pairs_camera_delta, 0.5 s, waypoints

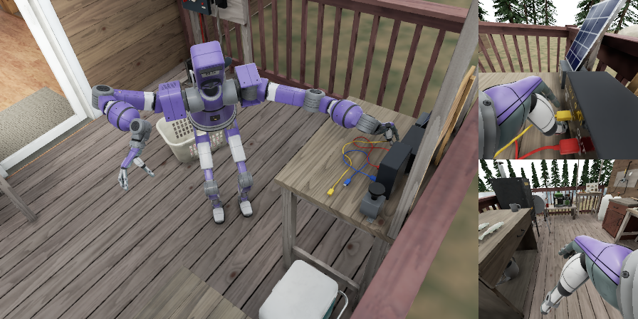R -414 89 1503, 38 89 23, -84 44 -31, 96, tips 15 -12 123, 21 106 124, 4 106 125, -13 107 122. L 709 -80 1647, 59 73 35, -48 66 -57, 20, tips 14 -22 124, 15 -72 125, 6 -43 72, -10 -41 64. Base. Camera 1256, -10 -69 -72

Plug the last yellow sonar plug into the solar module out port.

R: position x=+0 y=+0 z=+0 thumb thumb_x=+0 thumb_y=+0 thumb_z=+0 index index_x=+0 index_y=+0 index_z=+0 ring ring_x=+0 ring_y=+0 ring_z=+0 | L: position x=-59 y=-37 z=-18 rotation rx=+1.2 ry=+7.0 rz=+7.6 grip=+1 thumb thumb_x=+1 thumb_y=+0 thumb_z=+1 index index_x=+0 index_y=+0 index_z=+0 middle middle_x=+0 middle_y=-1 middle_z=+2 ring ring_x=+0 ring_y=+1 ring_z=+1
